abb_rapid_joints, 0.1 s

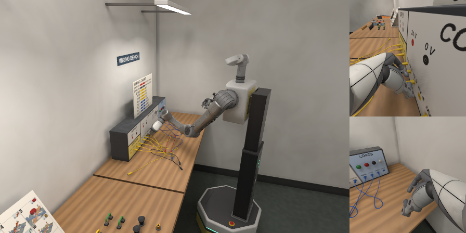R joints -19 54 -1 136 25 -55 86, 482 -399 183, 34 50 -80, 82 -57 -1, 12, tips 16 31 122, 18 71 123, 7 47 80, -11 44 71. L joints 36 0 -22 61 -34 -97 146, 734 218 71, 58 15 -80, 30 -95 4, 8, tips 17 -34 122, 18 -68 123, 7 -48 70, -11 -46 62. Torso joints 805. Base. Camera -323 1605 932, 46 -81 -37, -86 -50 2
T_ROB_R: MoveAbsJ [-19.0,54.4,-1.5,136.2,25.3,-55.5,86.1], vmax, fine, tool0;
T_ROB_R: g_MoveTo 12.1;
T_ROB_R: Set_thumb [16.5,30.8,121.8];
T_ROB_R: Set_index [18.0,71.4,123.0];
T_ROB_R: Set_middle [7.0,46.8,80.3];
T_ROB_R: Set_ring [-10.9,43.6,71.3];
T_ROB_L: MoveAbsJ [36.2,-0.2,-22.2,61.3,-33.6,-96.9,146.3], vmax, fine, tool0;
T_ROB_L: g_MoveTo 7.7;
T_ROB_L: Set_thumb [16.9,-33.7,121.6];
T_ROB_L: Set_index [18.3,-67.7,123.1];
T_ROB_L: Set_middle [6.7,-47.5,70.2];
T_ROB_L: Set_ring [-11.1,-46.1,62.1];
Set_torso [804.8];
Set_base [0.0,0.0,0.0];

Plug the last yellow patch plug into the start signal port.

T_ROB_R: MoveAbsJ [-19.0,54.4,-1.4,136.4,25.3,-55.6,86.2], vmax, fine, tool0;
T_ROB_R: g_MoveTo 12.3;
T_ROB_R: Set_thumb [16.6,30.8,121.8];
T_ROB_R: Set_index [18.2,72.1,123.1];
T_ROB_R: Set_middle [7.0,46.8,80.5];
T_ROB_R: Set_ring [-10.9,43.6,70.6];
T_ROB_L: MoveAbsJ [31.3,1.2,-24.4,74.8,-34.5,-101.7,139.5], vmax, fine, tool0;
T_ROB_L: g_MoveTo 11.1;
T_ROB_L: Set_thumb [16.7,-31.0,121.7];
T_ROB_L: Set_index [17.8,-70.6,123.0];
T_ROB_L: Set_middle [6.7,-46.6,77.8];
T_ROB_L: Set_ring [-11.1,-43.5,69.3];
Set_base [-0.2,-0.1,0.0];
